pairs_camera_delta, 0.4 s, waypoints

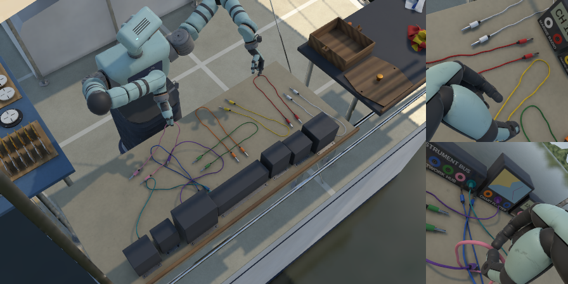R -182 -81 1768, 12 60 79, 21 76 -61, 0, tips 15 31 91, 16 45 92, 6 38 53. L 202 -324 1874, -17 98 -3, -67 -14 -73, 18, tips 13 -18 104, 13 -61 105, 5 -36 62. Base. Camera 1628, -3 -54 -84

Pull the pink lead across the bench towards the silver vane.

R: position x=-28 y=-34 z=-157 rotation rx=-5.3 ry=-3.3 rz=-13.6 grip=+1 thumb thumb_x=+1 thumb_y=+8 thumb_z=-4 index index_x=+1 index_y=-7 index_z=-4 middle middle_x=+0 middle_y=+0 middle_z=+0 | L: position x=+0 y=+0 z=+0 rotation rx=-0.1 ry=+0.0 rz=-0.1 grip=-1 thumb thumb_x=+0 thumb_y=+0 thumb_z=+0 index index_x=+0 index_y=+0 index_z=+0 middle middle_x=+0 middle_y=+0 middle_z=+0 | base forward=+0 left=+0 turn_left=+0.0
